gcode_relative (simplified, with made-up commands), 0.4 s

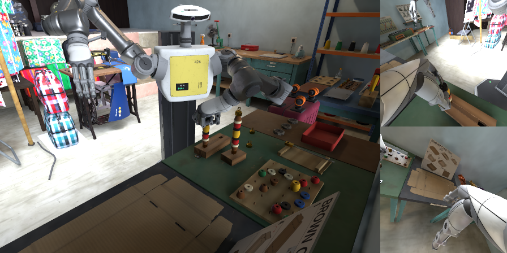R 423 -473 1079, 0 0 -100, 100 0 0, 104, tips 9 -10 133, 25 112 135, 7 113 135, -11 113 131. L 530 -79 931, -36 7 -93, 19 98 0, 12, tips 17 -31 122, 18 -72 123, 7 -47 75, -11 -44 67. Base. Camera 1236 -409 1305, -84 31 -44, 34 94 1

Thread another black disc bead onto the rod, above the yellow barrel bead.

T2 G91 G1 X0.0 Y0.0 Z0.0 A0.0 B0.0 C0.0 S13.4
T2 M100 (thumb) 1.0 4.0 0.1
T2 M100 (index) 0.0 -3.5 0.8
